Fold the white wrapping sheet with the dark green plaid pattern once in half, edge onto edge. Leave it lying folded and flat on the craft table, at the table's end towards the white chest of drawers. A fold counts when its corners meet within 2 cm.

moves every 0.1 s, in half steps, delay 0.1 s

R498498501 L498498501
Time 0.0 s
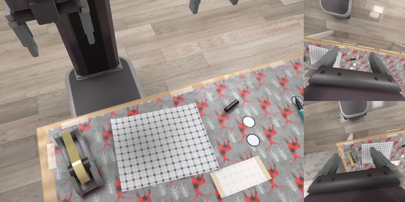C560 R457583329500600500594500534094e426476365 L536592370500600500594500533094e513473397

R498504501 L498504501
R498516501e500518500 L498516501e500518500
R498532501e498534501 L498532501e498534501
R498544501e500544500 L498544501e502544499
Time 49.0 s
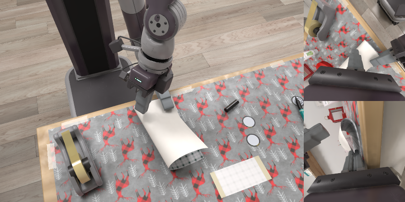C560 R512639325534516407495599515006e472565384 L494628318480594472554534577000e498513369

hold
hold
hold
hold
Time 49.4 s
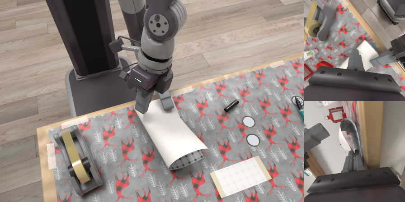C560 R512639325534516407495599515006e472565384 L494628318480594472554534577000e498513369

hold
hold
hold
hold
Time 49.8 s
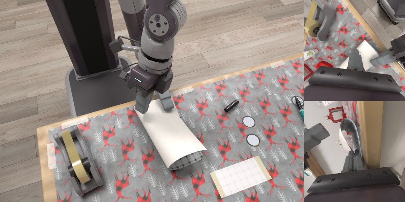C560 R512639325534516407495599515006e472565384 L494628318480594472554534577000e498513369

hold
hold
hold
hold
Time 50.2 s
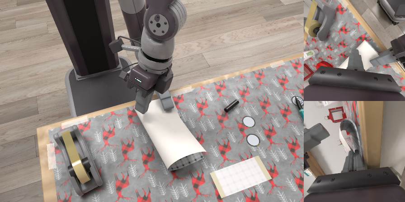C560 R512639325534515407495599515006e472565384 L494628318480594472554534577000e498513369

hold
hold
hold
hold
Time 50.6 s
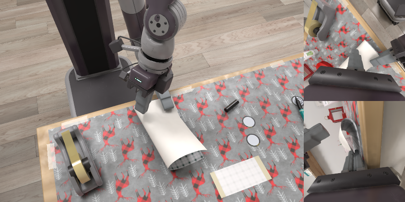C560 R512639325534515407495599515006e472565384 L494628318480594472554534577000e498513369

hold
hold
hold
hold
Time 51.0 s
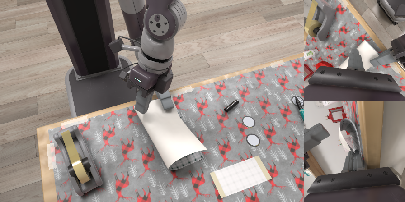C560 R512639325534515407495599515006e472565384 L494628318480594472554534577000e498513369

hold
hold
hold
hold
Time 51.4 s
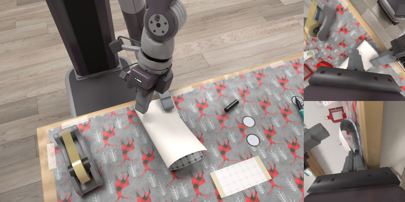C560 R512639325534515407495599515006e472565384 L494628318480594472554534577000e498513369

hold
hold
hold
hold
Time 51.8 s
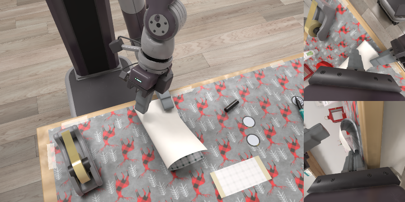C560 R512639325534516407495599515006e472565384 L494628318480594472554534577000e498513369

hold
hold
hold
hold
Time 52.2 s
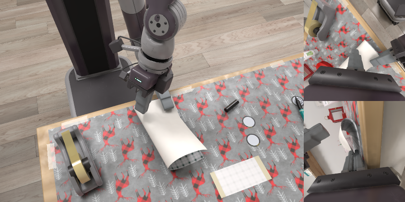C560 R512639325534515407495599515006e472565384 L494628318480594472554534577000e498513369

hold
L494518499
L490538498
L491550495
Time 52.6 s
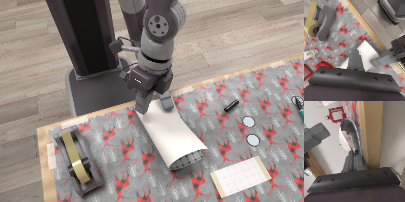C560 R512639325534515407495599515006e472565384 L493631318480594472554534577000e497517368

L489554496
L489550496
L492540496
L496524498
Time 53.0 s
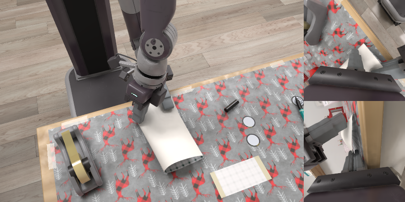C560 R512639325534515407495599515006e472565384 L491642317480594472554534577000e496526365

L497504500
L498482501
L505462496
L518454478497500503500
